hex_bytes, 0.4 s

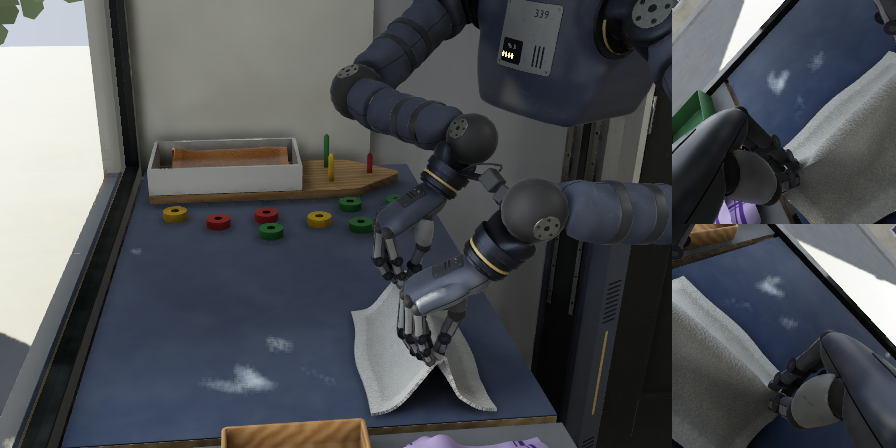R 102 530 1026, 0 100 -2, -95 0 -31, 1, tips 15 36 125, 23 51 126, 5 53 126, -12 47 122, -28 49 109. L 122 531 841, 0 100 1, 100 0 -9, 0, tips 15 -36 125, 22 -49 125, 3 -52 126, -12 -47 122, -28 -49 110. Base. Camera 1544, 0 40 92, 100 -1 0

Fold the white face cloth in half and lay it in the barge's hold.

81C81562A7FC803825FFF8008008008008008008008008008008008008008008007EE7CD62D800800800FFF800800800800800800800800800800800800800800800800800800
